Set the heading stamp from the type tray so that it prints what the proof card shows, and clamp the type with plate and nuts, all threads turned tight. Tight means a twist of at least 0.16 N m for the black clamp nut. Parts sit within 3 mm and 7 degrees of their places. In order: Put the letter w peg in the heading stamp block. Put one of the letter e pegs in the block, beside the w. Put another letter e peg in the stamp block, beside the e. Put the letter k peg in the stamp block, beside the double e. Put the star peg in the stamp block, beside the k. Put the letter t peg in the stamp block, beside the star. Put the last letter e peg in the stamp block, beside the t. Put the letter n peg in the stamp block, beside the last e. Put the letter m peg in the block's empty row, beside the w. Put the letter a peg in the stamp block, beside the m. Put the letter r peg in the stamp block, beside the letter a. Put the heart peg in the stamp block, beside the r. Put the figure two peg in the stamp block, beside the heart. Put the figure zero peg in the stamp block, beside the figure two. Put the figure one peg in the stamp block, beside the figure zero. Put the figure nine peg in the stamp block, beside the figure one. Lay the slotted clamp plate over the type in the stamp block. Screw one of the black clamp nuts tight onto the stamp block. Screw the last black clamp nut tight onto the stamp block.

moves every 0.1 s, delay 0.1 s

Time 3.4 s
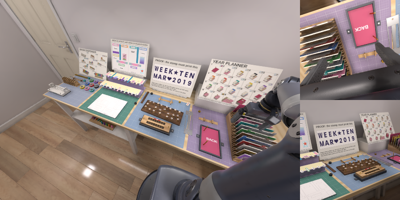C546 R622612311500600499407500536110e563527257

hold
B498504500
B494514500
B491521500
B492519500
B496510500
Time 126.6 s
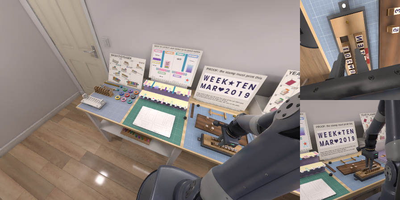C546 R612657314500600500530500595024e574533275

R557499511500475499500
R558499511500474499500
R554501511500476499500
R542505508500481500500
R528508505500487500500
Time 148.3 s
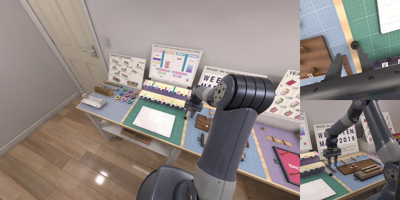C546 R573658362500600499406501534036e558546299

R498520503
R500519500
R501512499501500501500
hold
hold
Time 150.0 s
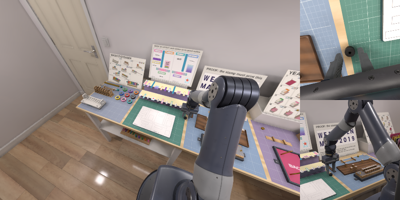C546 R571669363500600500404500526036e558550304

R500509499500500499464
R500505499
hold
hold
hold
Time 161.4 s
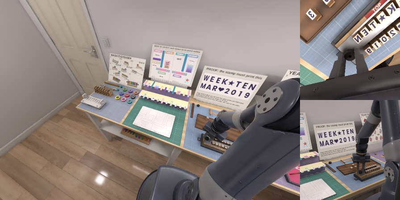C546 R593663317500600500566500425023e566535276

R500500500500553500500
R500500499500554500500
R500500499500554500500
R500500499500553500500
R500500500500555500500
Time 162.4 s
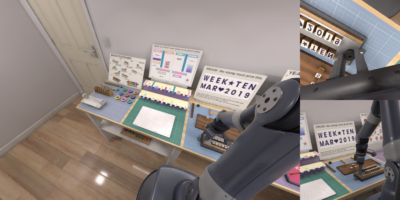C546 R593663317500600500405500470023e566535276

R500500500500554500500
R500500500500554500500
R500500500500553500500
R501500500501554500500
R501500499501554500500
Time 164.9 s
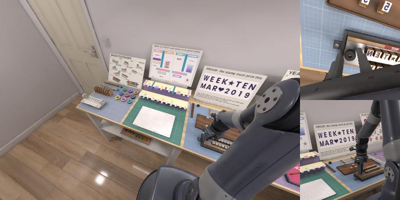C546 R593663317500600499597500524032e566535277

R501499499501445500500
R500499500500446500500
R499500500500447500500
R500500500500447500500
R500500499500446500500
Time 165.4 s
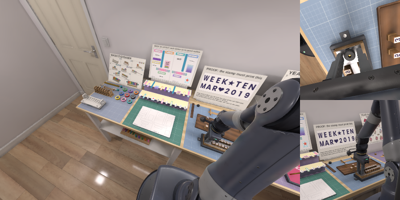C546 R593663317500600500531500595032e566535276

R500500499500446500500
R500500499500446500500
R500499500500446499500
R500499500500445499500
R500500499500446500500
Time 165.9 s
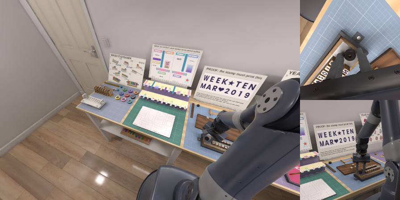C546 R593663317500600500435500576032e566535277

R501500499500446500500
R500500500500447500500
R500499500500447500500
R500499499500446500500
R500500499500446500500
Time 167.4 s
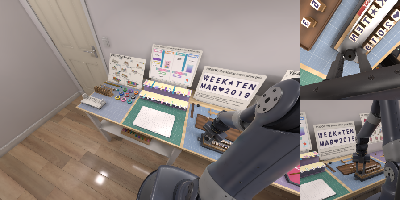C546 R593663317500600500558500418032e566535276

hold
R501499500501501500468
hold
R500500499500500500500
hold
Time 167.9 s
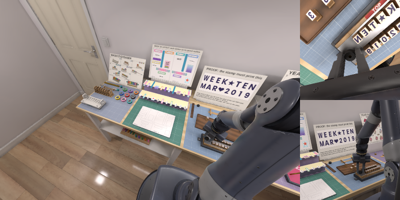C546 R593663317500600500565500424024e566535276

hold
hold
R500500499500523500500
R500500499500546500500
R500500499500553501500
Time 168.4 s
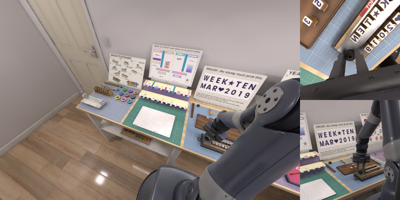C546 R593663317500600500546500411023e566535276

R500500500500554501500
R500500500500554500500
R500500500500553500500
R500500500500554501500
R500500500500554501500
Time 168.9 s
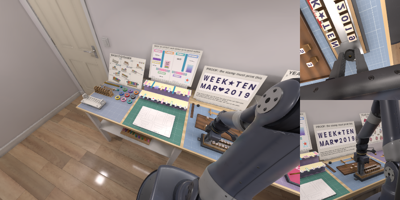C546 R593663317500600500448500415023e566535276

R500500500500553501500
R500500500500554501500
R500500500500555501500
R500500500500554501500
R500500500500553500500
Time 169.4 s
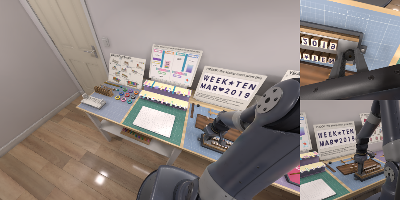C546 R593663317500600500400500500023e566535276

R500500500500553500500
R501500500500554501500
R501500500500555501500
R501500500500554500500
R501500500500553500500
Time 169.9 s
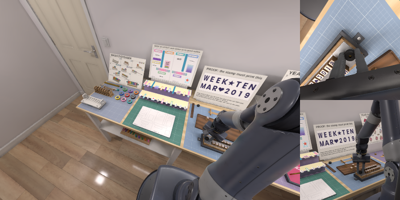C546 R593663317500600500448500585023e566535277

R501500500500554500500
R501500500500553500500
R501500499500553500500
R501500499500553500500
R501500499500555500500
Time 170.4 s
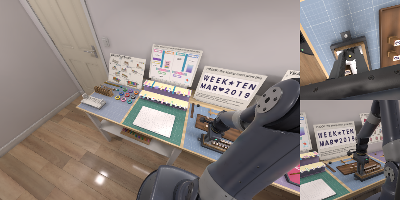C546 R593663317500600500545500589023e566535277

R501500499500554500500
R501500499500553500500
R501500499500553500500
R501500499500554501500
R500500499500549501510
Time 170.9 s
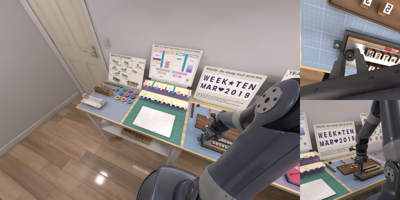C546 R593663317500600500600500508023e566535277

R500500499500531500508
R500500499500511500500
hold
R500500499500496500500
R500500499500477500500
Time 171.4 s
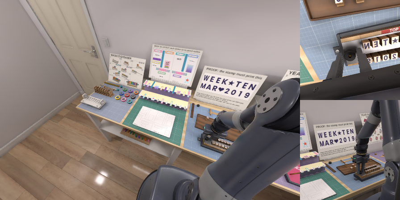C546 R593663317500600500596500470031e566535277

R500499499500457500500
R500499500500447500500
R500500500500447500500
R500500499500447500500
R500500499500446500500
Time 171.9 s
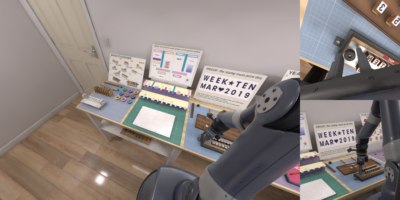C546 R593663317500600500586500552031e566535277

R500500500500447500500
R500500500500445500500
R500499499500446500500
R500499499501447500500
R500500500501446500500
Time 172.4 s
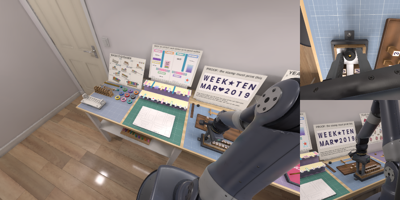C546 R593663317500600500500500600031e566535277

R500500500500447499500
R500500499500446499500
R500499499500447500500
R501499499500447500500
R501500500500447500500
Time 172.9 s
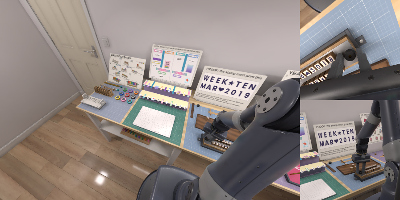C546 R593663317500600500415500553031e566535277

R500500500500446500500
R500500500500446500500
R500500499500447499500
R500500499500447499500
R500499499500446500500
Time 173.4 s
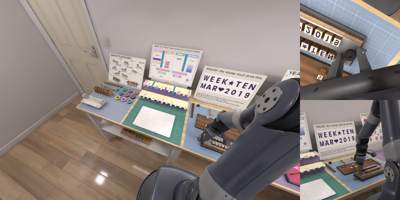C546 R593664317500600500411500455031e566535277

R500499500500447500500
R500500500500446500500
R500500500500446500500
R500500499500446500500
R500499499501447500500
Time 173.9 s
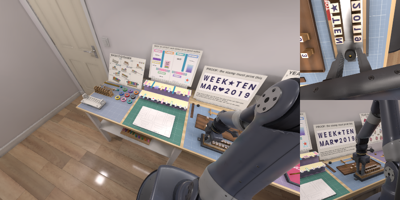C546 R593663317500600499492499400031e566535277

R500499499501447500500
R500500499500449500500
R500500500500469500500
R500500500500490500500
hold
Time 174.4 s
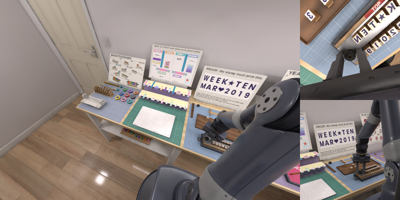C546 R593663317499600500565500424031e566535277

R500499499500500500469
hold
R500500500
hold
hold
hold
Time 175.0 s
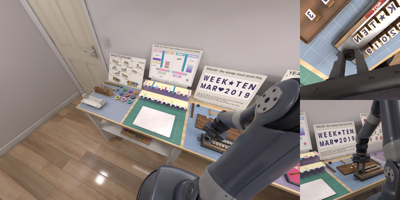C546 R593663317499600500565500424023e566535277

R500500500500523500500
R500500500500545500500
R500500499500554500500
R500500499500554500500
R500500499500554500500
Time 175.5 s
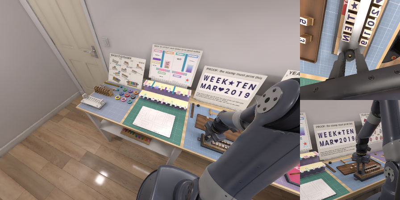C546 R593663317500600500507500400023e566535277

R500500499500554500500
R500500499500553500500
R500500500500554500500
R500500500500554500500
R500500500500553501500
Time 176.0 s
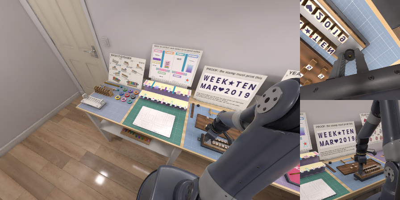C546 R593663317500600500418500443023e566535277

R500500499500554501500
R500500499500554500500
R500500500500553500500
R500500500500553501500
R500500500500554501500
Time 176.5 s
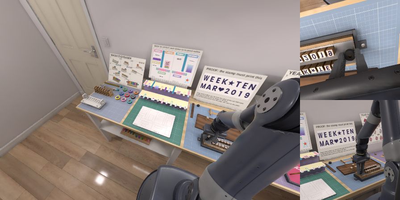C546 R593663317500600500408500539023e566535277

R500500499500554500500
R500500499500554500500
R500500499500554500500
R500500500500555500500
R500500500500553500500
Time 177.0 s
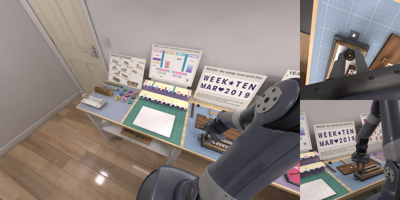C546 R593663317500600500486500599023e566535277

R500500499500554500500
R500500499501554500500
R500500499500553500500
R501500500500554501500
R501500500501554500500
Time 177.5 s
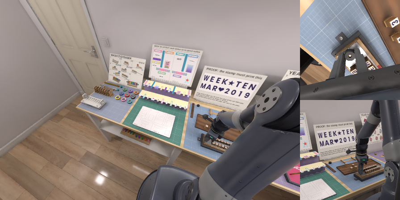C546 R593663317500600499577500564023e566535277

R500500500500554500500
R500500499500554500500
R500500499500550500510
R500500499500531500508
R500500500500511500500
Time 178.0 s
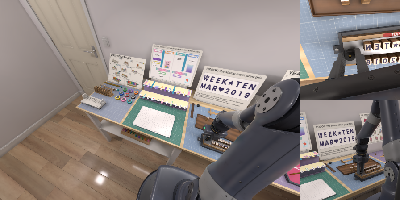C546 R593664317500600500597500474029e566535277

hold
R500500500500496500500
R500500499500477500500
R500499499500457500500
R500499499500448500500
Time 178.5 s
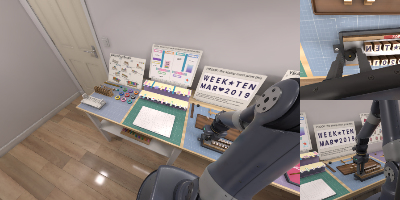C546 R593664317500600500600500494031e566535277

R501500500500447500500
R501500500500446500500
R500500499501446500500
R500499499501445500500
R500499500500445500500
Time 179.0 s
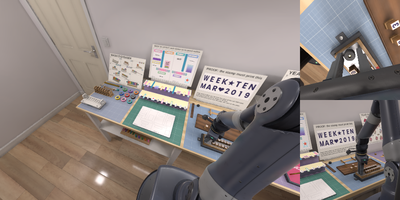C546 R593664317500600500557500582031e566535277

R500500500500447500500
R500500499500446500500
R500500499500446500500
R500500500500446500500
R500500500500446499500
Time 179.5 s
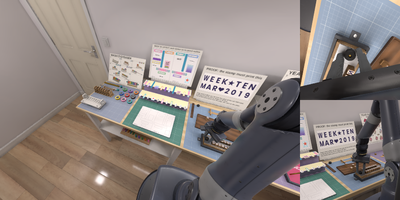C546 R593664317499600500460500592031e566535277

R500499499500446499500
R500499499500446500500
R500500499500446500500
R500500500500447500500
R500499500500446500500
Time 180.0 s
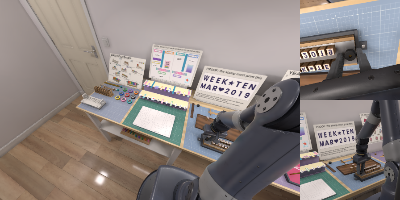C546 R593664317500600500401500513031e566535277

R500499500500446500500
R500500499500446500500
R500500499500446500500
R500500499500450500500
R500500500500469500500
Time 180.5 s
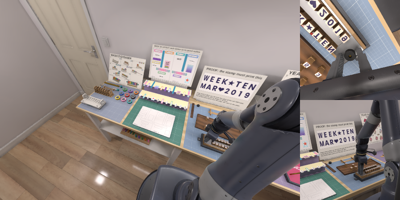C546 R593664317500600500437499422031e566535277

hold
hold
R500499499501500500469
hold
hold
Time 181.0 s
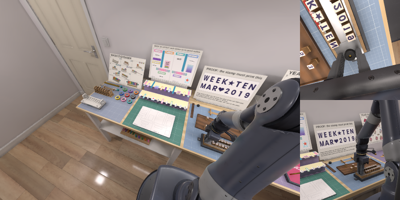C546 R593664317499600500452500412024e566535277

hold
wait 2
R500500500500521500500
R500500500500542500500
R500500500500548500500
R500500499499548500500
